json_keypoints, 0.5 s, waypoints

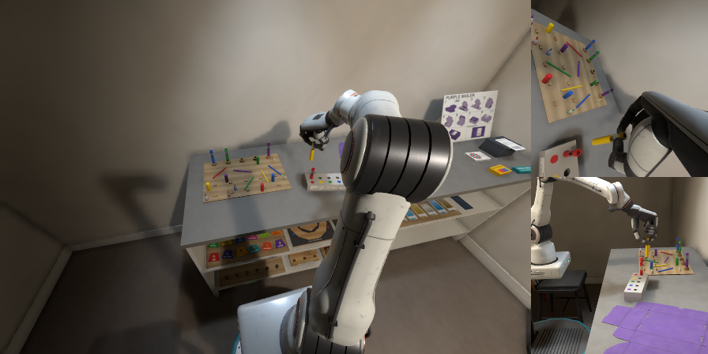R 678 -251 1019, 19 -29 -94, 88 47 3, 2, tips 25 48 154, 26 79 157, 9 64 89, -15 61 79, -32 60 72. Base. Camera 21 136 1519, 70 -17 -69, -24 -97 0
{"arm": {"points": [655.7, -216.6, 1132.1, 668.5, -256.1, 1019.0, 688.1, -245.6, 1019.8], "thumb": [24.6, 48.0, 153.9], "index": [26.2, 79.1, 156.8], "middle": [9.3, 64.0, 89.1], "ring": [-14.7, 61.1, 79.1], "little": [-31.5, 59.7, 71.9]}, "base": [0.0, 0.0, 0.000]}

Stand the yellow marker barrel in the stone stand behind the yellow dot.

{"arm": {"points": [615.6, -268.5, 1074.2, 630.3, -306.8, 961.0, 647.7, -296.9, 961.7], "thumb": [25.3, 53.4, 151.9], "index": [27.0, 74.2, 153.8], "middle": [9.4, 63.5, 90.0], "ring": [-15.0, 61.5, 78.6], "little": [-30.5, 58.7, 72.5]}}
